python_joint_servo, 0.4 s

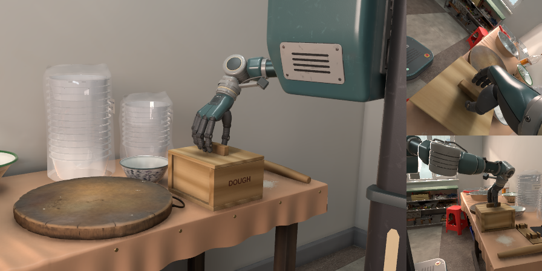R joints 51 56 -60 82 106 -74 -77, 513 -239 141, -1 0 -100, -2 100 0, 50, tips 14 14 124, 21 79 125, 4 80 126, -13 80 122, -27 82 109. Torso joints 698. Base. Camera -353 757 446, 66 -72 -21, -73 -68 2
arm.servo_j([0.893, 0.976, -1.039, 1.429, 1.848, -1.284, -1.346])
arm.gripper.move(0.050)
arm.move_thumb(0.014, 0.014, 0.124)
arm.move_index(0.021, 0.079, 0.125)
arm.move_middle(0.004, 0.080, 0.126)
arm.move_ring(-0.013, 0.080, 0.122)
arm.move_little(-0.027, 0.082, 0.109)
torso.move(0.698)
base.move(0.000, 0.000, 0.000)

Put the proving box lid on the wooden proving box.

arm.servo_j([0.908, 0.989, -1.030, 1.453, 1.852, -1.301, -1.322])
arm.move_thumb(0.015, 0.014, 0.124)
arm.move_index(0.021, 0.078, 0.125)
arm.move_middle(0.004, 0.080, 0.125)
